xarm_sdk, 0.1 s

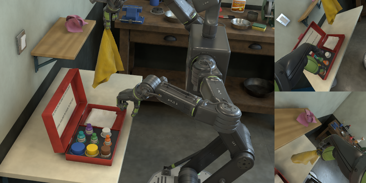R 499 -82 1240, 4 -2 -100, 30 -95 3, 0, tips 18 45 122, 23 58 125, 6 52 124, -10 43 56, -22 42 51. L 339 337 1053, 8 -6 -100, -78 62 -10, 40, tips 15 -19 124, 24 -74 125, 6 -75 125, -10 -40 66, -22 -39 60. Base. Camera 210 1626 1965, 6 -84 -53, -99 -10 5
right.set_servo_cartesian([499.3, -82.0, 1239.9, 178.3, -1.8, 17.6])
right.set_gripper_position(0)
right.move_thumb(17.9, 45.1, 122.0)
right.move_index(23.1, 57.8, 125.3)
right.move_middle(6.2, 51.6, 123.6)
right.move_ring(-9.9, 43.1, 55.9)
right.move_little(-21.8, 41.6, 51.1)
left.set_servo_cartesian([339.5, 337.1, 1053.4, -174.5, 0.4, -128.5])
left.set_gripper_position(354)
left.move_thumb(15.2, -19.5, 124.2)
left.move_index(23.5, -74.2, 125.4)
left.move_middle(6.1, -74.5, 125.0)
left.move_ring(-9.8, -40.4, 66.5)
left.move_little(-21.6, -38.8, 59.9)
base.move(0.0, 0.0, 0.0)

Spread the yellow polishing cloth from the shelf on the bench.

right.set_servo_cartesian([499.8, -82.0, 1242.0, 178.7, -1.2, 9.6])
right.move_thumb(17.6, 58.5, 116.0)
right.move_index(21.6, 47.5, 121.7)
right.move_middle(5.7, 45.7, 120.1)
right.move_ring(-10.1, 43.4, 55.7)
right.move_little(-21.3, 41.0, 51.3)
left.set_servo_cartesian([339.3, 337.0, 1053.5, -174.5, 0.4, -128.5])
left.move_thumb(15.3, -19.3, 124.2)
left.move_index(23.3, -73.6, 125.4)
left.move_middle(5.8, -73.8, 125.0)
left.move_ring(-9.8, -40.4, 66.6)
left.move_little(-21.4, -38.8, 60.0)
base.move(0.0, -0.1, 0.0)
